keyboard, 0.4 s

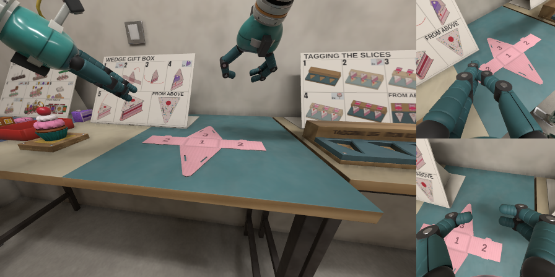R 95 -13 425, -10 68 73, 99 1 12, 42, tips 0 -30 129, 12 29 131, -12 29 131. L -170 17 304, 48 58 66, 70 20 -69, 0, tips 0 -16 141, 12 -20 157, -12 -20 157. Base. Head -12 22. Camera 158, 0 37 93, 100 0 0

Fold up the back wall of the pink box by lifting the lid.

R> a7 f13 w6 k5 e1 L> d15 f10 s10 i2 e4 j1
